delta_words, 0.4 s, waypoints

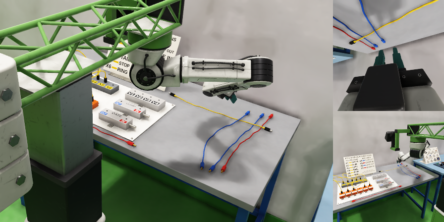R 379 845 1520, 50 75 44, -67 1 75, 26. Base. Camera 1813, 4 53 85, 100 -8 0

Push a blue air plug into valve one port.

R right 67 down 43 away 5 tipaway 3 ccw 8 tipright 2 B500500500
